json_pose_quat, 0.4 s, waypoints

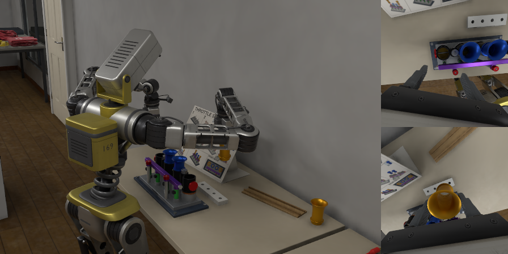R 444 -225 277, 8 3 -100, -51 -86 -6, 66. L 386 127 260, 7 -6 -100, -62 -78 0, 80. Base. Camera -974 -1186 931, 73 59 -33, 64 -77 2
{"right": {"position": [0.444, -0.225, 0.277], "rotation": [0.023, -0.964, 0.263, -0.036], "gripper": 0.066}, "left": {"position": [0.386, 0.127, 0.260], "rotation": [0.016, 0.943, -0.329, 0.041], "gripper": 0.080}, "base": [0.000, 0.000, 0.000]}

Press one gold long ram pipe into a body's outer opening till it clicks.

{"right": {"position": [0.468, -0.127, 0.277], "rotation": [0.034, -0.978, 0.196, -0.057], "gripper": 0.056}, "left": {"position": [0.380, 0.212, 0.310], "rotation": [0.007, 0.977, -0.212, 0.011]}}
